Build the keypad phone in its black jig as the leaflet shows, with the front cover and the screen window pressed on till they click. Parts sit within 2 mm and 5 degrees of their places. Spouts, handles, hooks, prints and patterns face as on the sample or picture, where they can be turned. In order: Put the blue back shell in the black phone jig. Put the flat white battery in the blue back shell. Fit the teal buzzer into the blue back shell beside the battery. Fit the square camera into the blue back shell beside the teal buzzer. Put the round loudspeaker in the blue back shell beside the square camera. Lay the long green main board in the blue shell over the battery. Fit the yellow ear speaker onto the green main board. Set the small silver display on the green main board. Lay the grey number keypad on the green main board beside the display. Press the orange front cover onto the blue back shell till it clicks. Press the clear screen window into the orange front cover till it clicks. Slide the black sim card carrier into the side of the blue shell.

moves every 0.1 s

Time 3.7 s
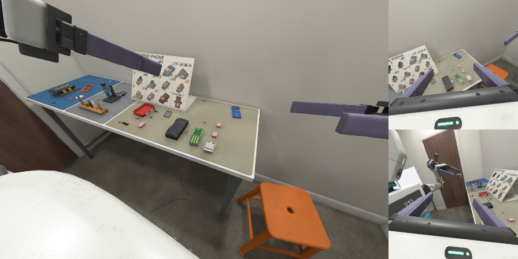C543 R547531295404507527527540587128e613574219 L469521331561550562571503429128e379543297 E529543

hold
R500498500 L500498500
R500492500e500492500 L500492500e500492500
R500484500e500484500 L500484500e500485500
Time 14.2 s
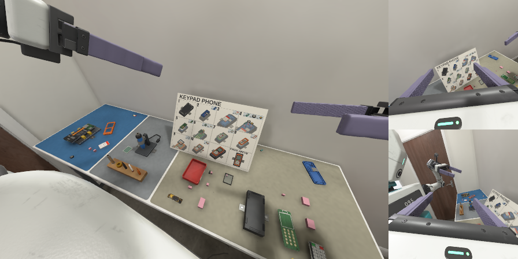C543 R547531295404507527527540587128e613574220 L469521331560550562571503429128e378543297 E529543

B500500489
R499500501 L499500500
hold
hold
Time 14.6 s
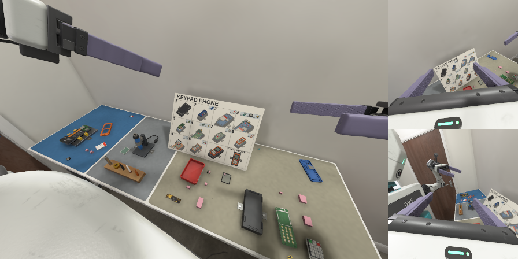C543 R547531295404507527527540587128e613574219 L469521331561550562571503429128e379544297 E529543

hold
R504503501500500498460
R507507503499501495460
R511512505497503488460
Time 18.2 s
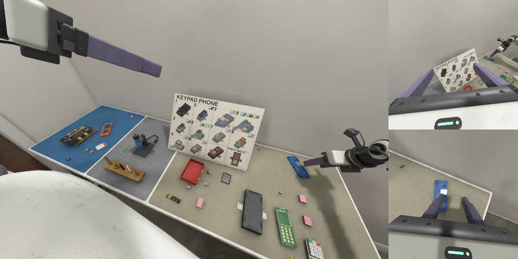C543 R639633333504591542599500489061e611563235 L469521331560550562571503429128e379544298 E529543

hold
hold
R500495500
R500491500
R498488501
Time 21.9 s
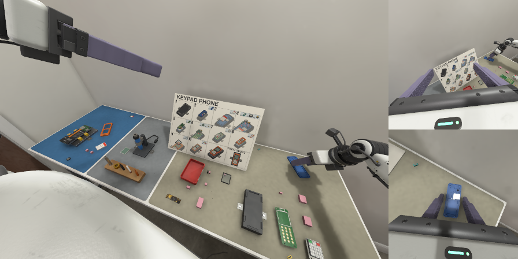C543 R627637337500591542600500500061e608565237 L469521331561550562571503429128e379544298 E529543

R501512502
R500508501
hold
R500501500
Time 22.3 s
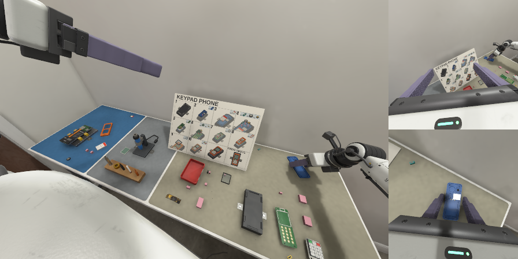C543 R628640338500591542600500500061e606567239 L469521331561550562571503429128e379544298 E529543

R500500500500500500486
hold
hold
hold
hold
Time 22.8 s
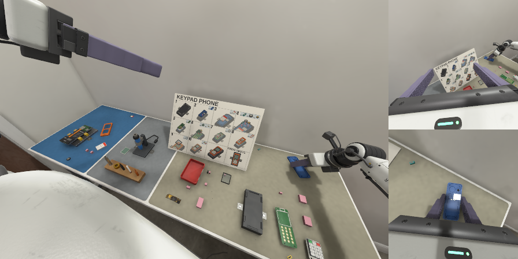C543 R628640338500591542600500500050e606567239 L469521331561550562571503429128e379544298 E529543

hold
hold
R500500500500500500496
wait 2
R500495500
R500489499
R498483498
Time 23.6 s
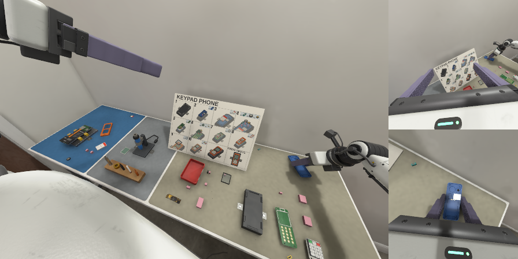C543 R628637338500591542600500499050e607566238 L469521331561550562571503429128e379544298 E529543

R494480496
R484482490499502498500
R473486483499504495500
R463492476499506494500
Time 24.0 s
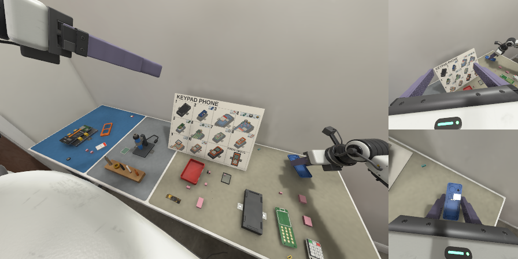C543 R621630333505591542600496496050e613564231 L469521331561550562571503429128e379544298 E529543

R456496471499507495500
R452498469500508497500
R451498468500508500500
R450497468499507504500
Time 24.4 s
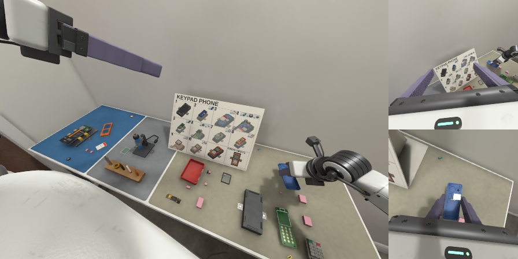C543 R598629318515590541598491483050e616567222 L469521331561550562570503429128e379544298 E529543

R450496468499506506500
R450495467499506507500
R449494467500506507500
R450493469500506506500
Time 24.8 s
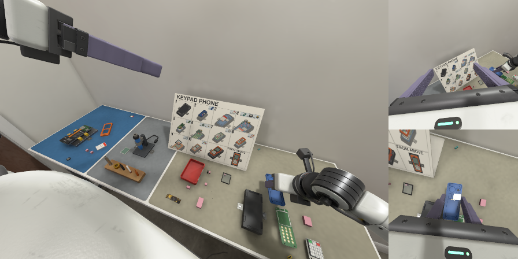C543 R575626304511591540597500474050e615571218 L469521331561550562571503429128e379544298 E529543

R453494470500506504500
R459496474500506501500
R465499479500505499500
R474506483500503499500
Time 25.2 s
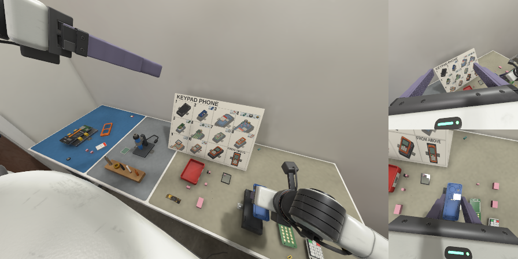C543 R558625293513591540594501466050e610577222 L469521331561550562571503429128e379544298 E529543

R482511488500502499500
R490513494
R496512498
R499507499
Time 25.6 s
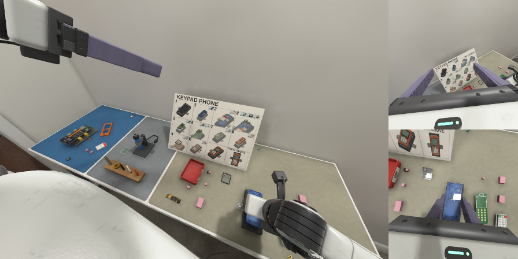C543 R555630290514591540594501465050e607581223 L469521331560550562571503429128e379544298 E529543

hold
hold
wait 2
R501504500
R502508500501501499500
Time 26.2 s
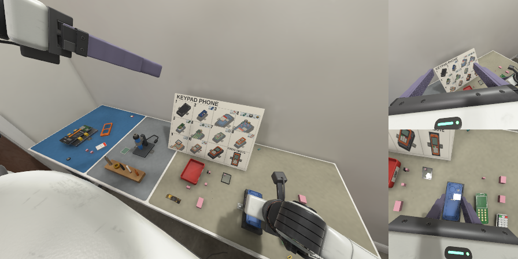C543 R555631290514591540594501465050e607581222 L469521331561550562571503429128e379544298 E529543

R502508500
R501506500
R500505500
R500504500
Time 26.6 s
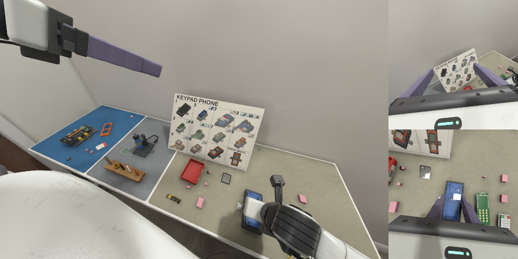C543 R555634290515590540593500464050e606582221 L469521331561550562571503429128e379544298 E529543

hold
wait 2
R500500500500500500510
R500500500500500500505
hold
